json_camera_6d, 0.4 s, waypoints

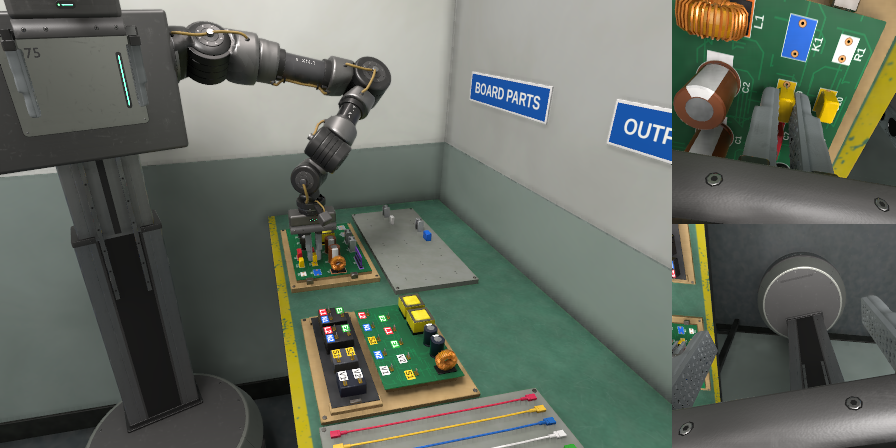R -307 -154 542, 3 91 42, -87 23 -44, 110. L -54 77 1089, 3 91 42, -98 11 -16, 10. Base. Camera 564, -3 -91 -42
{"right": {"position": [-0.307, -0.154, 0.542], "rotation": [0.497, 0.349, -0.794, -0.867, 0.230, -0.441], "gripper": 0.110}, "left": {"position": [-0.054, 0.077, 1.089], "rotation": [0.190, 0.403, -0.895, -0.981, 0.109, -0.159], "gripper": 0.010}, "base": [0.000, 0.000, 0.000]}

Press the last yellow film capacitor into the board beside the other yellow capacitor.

{"right": {"position": [-0.307, -0.154, 0.542], "rotation": [0.497, 0.349, -0.794, -0.867, 0.230, -0.441], "gripper": 0.110}, "left": {"position": [-0.054, 0.090, 1.095], "rotation": [0.191, 0.404, -0.895, -0.981, 0.116, -0.157], "gripper": 0.000}, "base": [0.000, 0.000, -0.001]}
